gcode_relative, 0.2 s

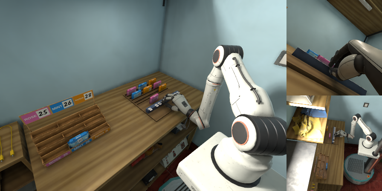R 594 -139 868, 86 10 -50, 50 6 87, 0, tips 21 57 176, 33 76 177, 8 76 178, -14 58 83, -30 58 75. Base. Camera 56 459 1493, 65 -48 -59, -57 -82 4

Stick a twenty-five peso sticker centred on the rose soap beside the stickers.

G91 G1 X0.2 Y-0.3 Z8.9 A-0.3 B0.6 C0.0 S0.6
M100 (ring) -0.9 0.7 -2.3
M100 (little) -0.5 0.9 -1.9
